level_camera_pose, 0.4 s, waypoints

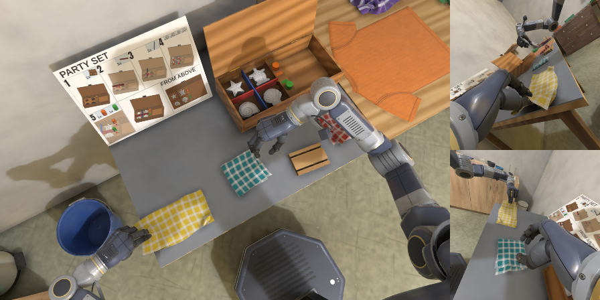R 106 794 261, -15 93 -34, -97 -21 -15, 29, tips 15 25 124, 23 69 125, 6 69 125, -10 40 66, -21 39 60. L -259 902 25, 41 81 42, -60 58 -55, 0, tips 16 -39 126, 24 -51 126, 9 -50 127, -10 -41 57, -22 -41 52. Base. Camera 946, -1 95 32, 100 1 0
R527698315485593466403479485029t500500500i500500500m500500500r500500500l500500500 L435726256541581542440558445000t500500500i500500500m500500500r500500500l500500500 B500500500

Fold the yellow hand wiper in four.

Rt499501500l500501500 L439719258528589535432544441000t501480493i498508497m497510494r499499499
